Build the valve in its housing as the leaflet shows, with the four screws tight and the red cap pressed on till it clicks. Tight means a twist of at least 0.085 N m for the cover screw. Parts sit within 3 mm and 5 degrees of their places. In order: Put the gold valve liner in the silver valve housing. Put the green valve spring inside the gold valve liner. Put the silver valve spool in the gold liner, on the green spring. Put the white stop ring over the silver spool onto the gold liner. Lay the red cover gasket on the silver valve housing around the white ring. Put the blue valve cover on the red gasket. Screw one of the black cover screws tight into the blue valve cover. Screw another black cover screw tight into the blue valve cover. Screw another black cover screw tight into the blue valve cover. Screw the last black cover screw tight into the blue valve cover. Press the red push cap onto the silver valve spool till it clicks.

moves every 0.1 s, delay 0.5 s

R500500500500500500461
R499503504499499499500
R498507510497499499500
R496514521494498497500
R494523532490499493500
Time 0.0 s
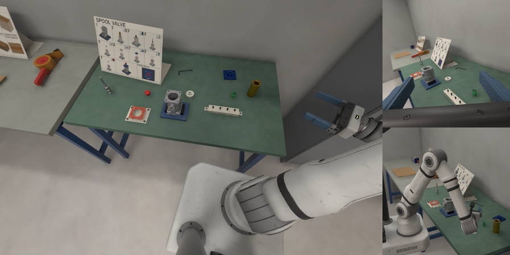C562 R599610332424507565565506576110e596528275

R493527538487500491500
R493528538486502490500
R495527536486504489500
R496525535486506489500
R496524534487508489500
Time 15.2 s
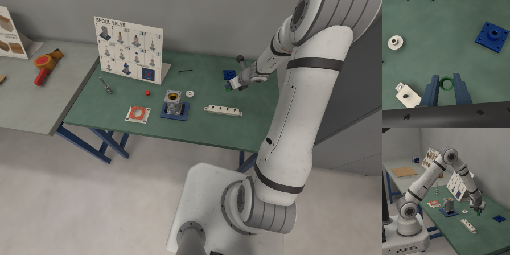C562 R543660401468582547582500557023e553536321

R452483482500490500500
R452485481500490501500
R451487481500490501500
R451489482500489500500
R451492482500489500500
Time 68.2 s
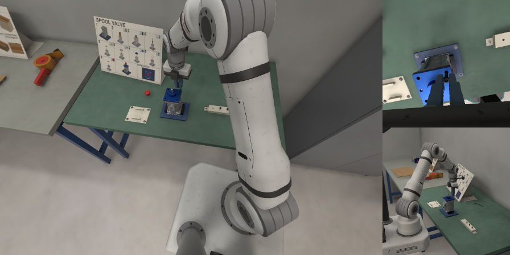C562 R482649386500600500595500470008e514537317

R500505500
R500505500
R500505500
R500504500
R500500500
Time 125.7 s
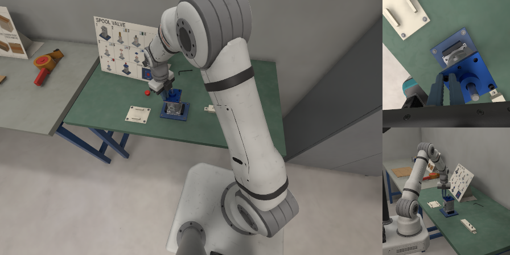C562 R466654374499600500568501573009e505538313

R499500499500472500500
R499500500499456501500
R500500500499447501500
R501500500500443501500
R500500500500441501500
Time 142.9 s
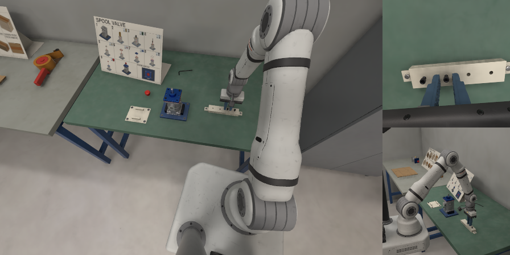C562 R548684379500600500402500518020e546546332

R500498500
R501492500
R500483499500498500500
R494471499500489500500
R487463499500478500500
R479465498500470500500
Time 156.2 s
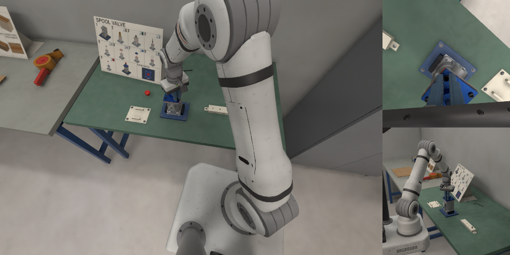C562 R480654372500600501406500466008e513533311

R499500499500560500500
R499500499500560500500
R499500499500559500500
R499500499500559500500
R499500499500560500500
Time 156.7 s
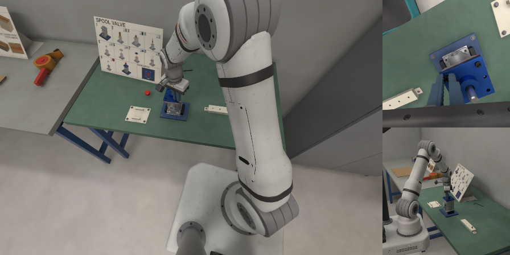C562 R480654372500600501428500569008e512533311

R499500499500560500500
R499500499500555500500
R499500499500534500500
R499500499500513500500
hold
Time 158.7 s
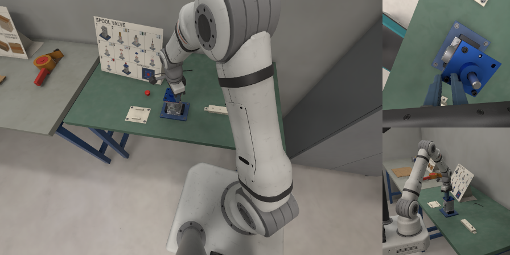C562 R480654372500600500440500580015e512533311

R500500500500441500500
R500500500500440500500
R501500500500440500500
R500500500500440500500
R500500499499441500500
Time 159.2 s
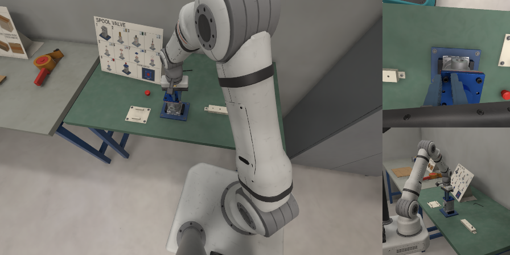C562 R480654372500600500400500492015e513533311

R500499499499441500500
R500499500500440501500
R500500500500440501500
R500500500500441500500
R500500500500441500500
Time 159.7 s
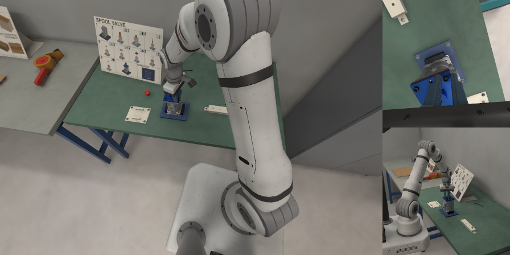C562 R480654372500600500474500403015e512533311

R500500500500440501500
R500500500500440501500
R500500500500441500500
R500499500500445500500
R500499500500465500500
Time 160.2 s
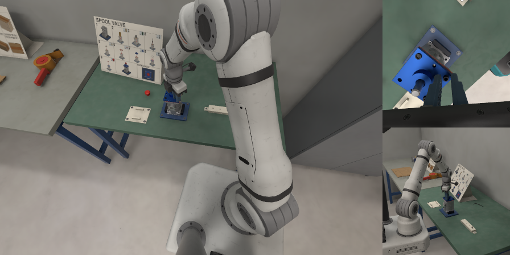C562 R480654372500600500576500435015e513533311

R500500500500487500500
hold
hold
R500499500500505500485
R500499500500512500500
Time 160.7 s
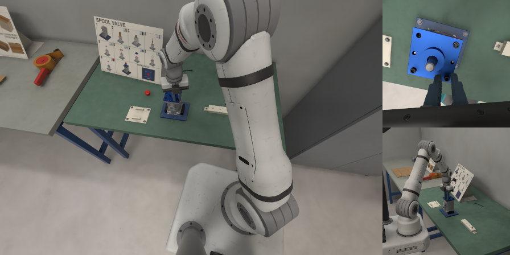C562 R480654372500600500597500522015e513533311

R500500500500527500500
R500500500500543500500
R499500499500553500500
R499500499501558500500
R499500499501560500500
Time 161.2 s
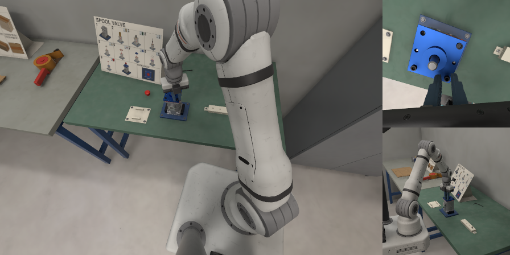C562 R480654372500600500598500519012e512533311

R499500499500560500500
R499500499499560500500
R499500499500560500500
R499500499500560500500
R500500499500560500500
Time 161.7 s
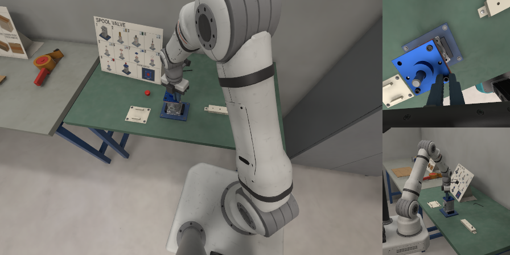C562 R480654372500600501572501430008e513533311

R500500499499560500500
R500500499499560500500
R500500499500559500500
R500500499500559500500
R500500499500560500500
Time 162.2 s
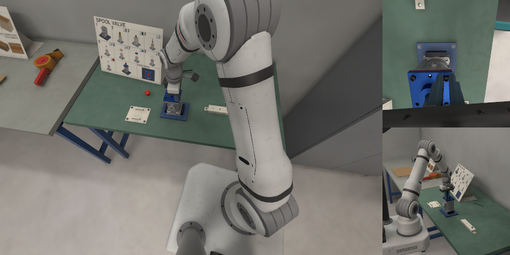C562 R480654372500600501479501402008e512533311

R499500499500560499500
R499500499500560499500
R499500499500559500500
R499500499500559500500
R499500499500560500500
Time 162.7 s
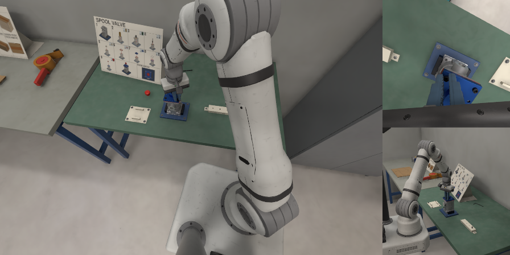C562 R480654372500600500401500487008e513533311

R500500500500560500500
R500500500501560500500
R500500499501559500500
R500500499500559500500
R500500499500560500500
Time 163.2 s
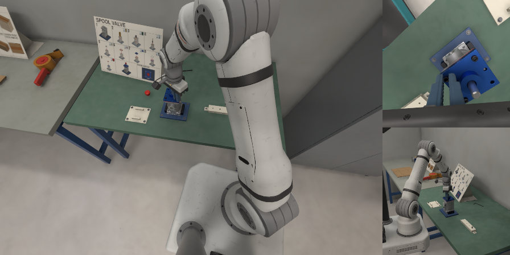C562 R480654372500600500436500577008e512533311

R500500499500556499500
R500500499499535499500
R500500498499512500500
hold
R500500498500500500500
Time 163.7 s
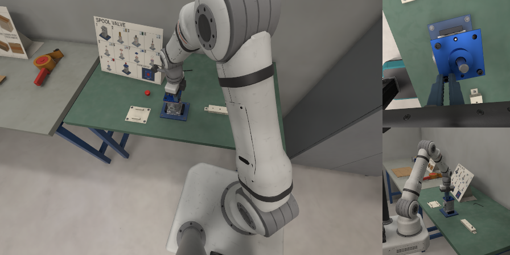C562 R480654372499600500551500586008e513533311

hold
hold
R500500500500500500500
hold
hold
hold
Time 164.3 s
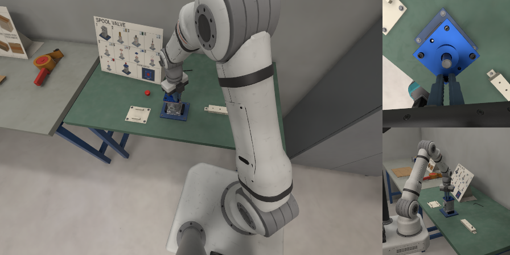C562 R480654372500600500576500566008e513533311

R500500499500495500514
R500500498499488500507
R500500498499472500500
R500500499500457501500
R500500500500447501500
R500500500500442500500
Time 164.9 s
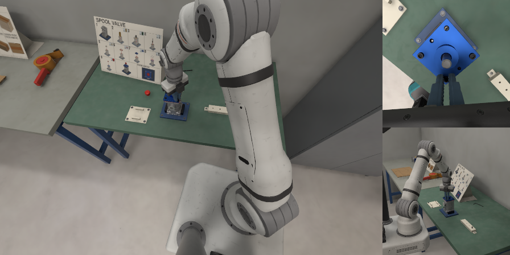C562 R480654372500600500575500566008e513533311

R500500500500440500500
R500500500500441500500
R500500500500441500500
R500499500499440500500
R500499500499440500500
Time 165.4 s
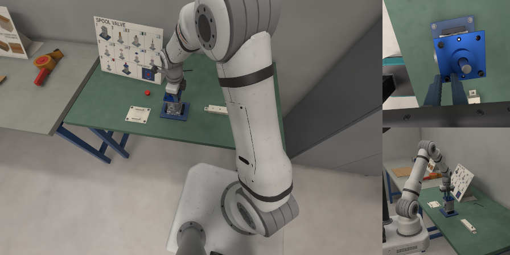C562 R480654372500600500503500600015e512533311

R500500500499441501500
R500500500500441501500
R500500500500440500500
R500500500500440500500
R500500500500441500500
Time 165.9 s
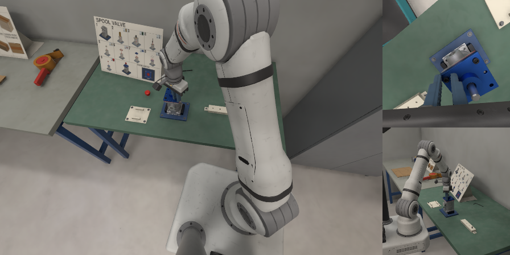C562 R480654372500600500411500546015e512533311

R501500500500441500500
R500499500499440500500
R500499500499440500500
R500500500500440501500
R500500500500441501500
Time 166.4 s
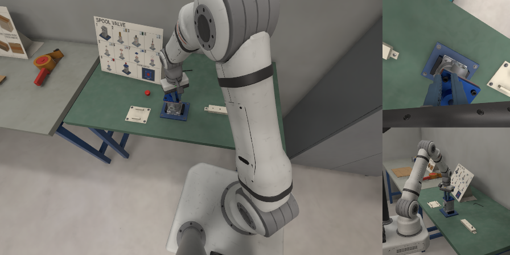C562 R480654372500600500419500441015e512533311

R500500500500441500500
R500500500500440500500
R500500499500440500500
R500499499500441501500
R500499500500441501500
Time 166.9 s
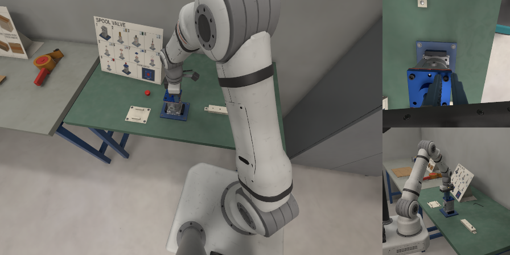C562 R480654372499600500518500402015e513533311

R500500500500440500500
R500500500500444500500
R500500500500465500500
hold
hold
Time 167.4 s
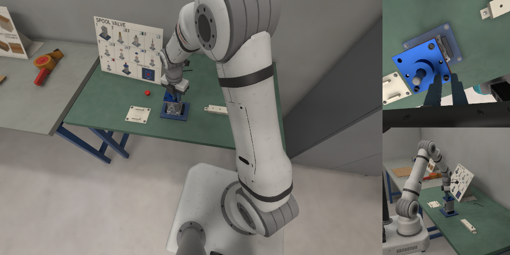C562 R480654372499600500593501463015e513533311

R500500500500500500500
hold
R500500500500501500485
R500500500500505500500
R500499500500511500500
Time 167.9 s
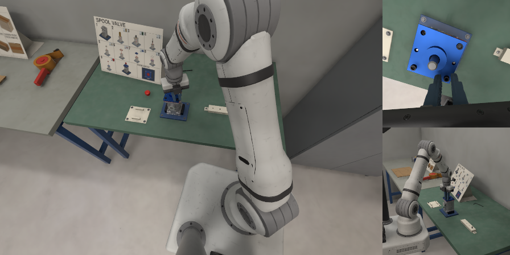C562 R480654372500600500596500527015e513533311

R500499499500527500500
R499499499500543500500
R499499499500553500500
R499499499500558500500
R499499499500559500500
R499499499500560500500
R499499499500560500500
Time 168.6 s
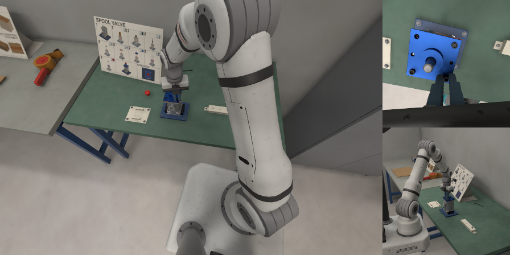C562 R480654372500600500600500497009e513533311

R499499499500560500500
R500499499500560500500
R500499499500560500500
R500499499500560500500
R500499499500560500500
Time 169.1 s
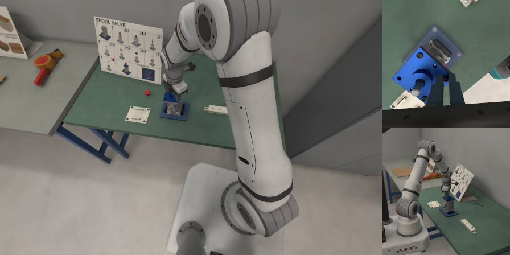C562 R480654372499600501544501410009e513533311

R499499499500560500500
R499499499500559500500
R499500499500559500500
R499500499500560500500
R499500499500560500500
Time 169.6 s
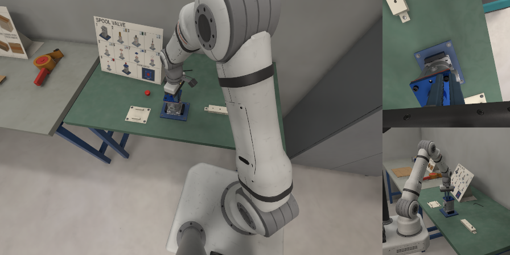C562 R480655372500600501439500421009e513533311

R499500499500560500500
R499500499500560500500
R499500499500559500500
R499500499500559500500
R499500499500560500500
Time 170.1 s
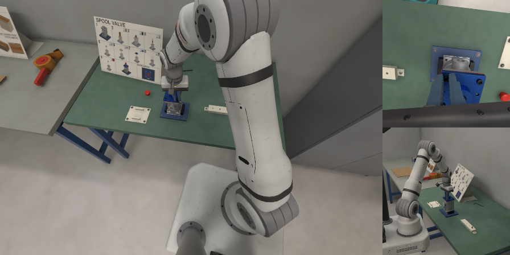C562 R480655372500600501400500509009e512533311

R499500499500560500500
R499500499500560500500
R499500499500560500500
R499500499500556500500
R499500499500535500500
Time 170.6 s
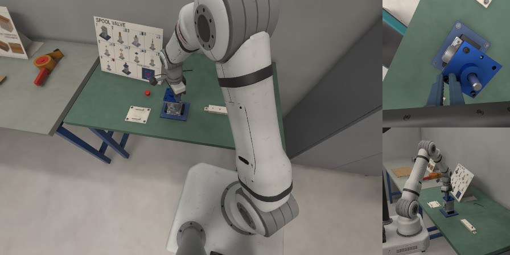C562 R480655372500600500475500597009e512534311

hold
hold
hold
R499499499500496500514
R499499499500488500506
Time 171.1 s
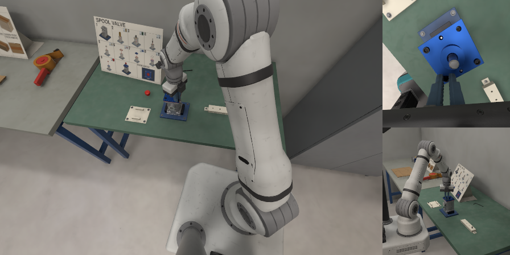C562 R480655372500600500572500569009e512534312

R499499499500472501500
R499500499500457501500
R500500500499447500500
R500500500499442500500
R500500500500441501500
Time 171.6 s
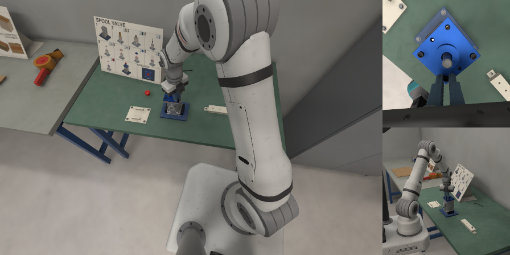C562 R480655372500600500572500569009e512534311

R501500500500441501500
R501499500500441500500
R500500500500441500500
R499500500500441500500
R500500500499441500500
